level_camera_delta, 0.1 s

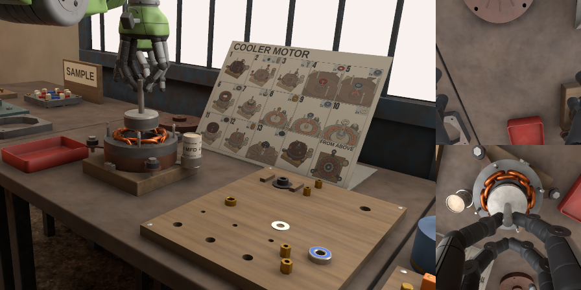R -141 138 824, 1 100 0, -98 1 18, 4, tips 18 -10 146, 18 10 147, -18 5 145, -18 -5 145. L -201 184 1081, 0 100 0, 65 0 -76, 126, tips 19 87 139, 18 -86 139, -18 -86 139, -18 86 139. Base. Camera 307, 2 30 95, 100 -6 0

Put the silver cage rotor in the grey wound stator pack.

R500504500500500500496t500529482i500457469m500463471r500536471 L500500500500500500499t500500499i500500500m500500500r500500500 B500500500
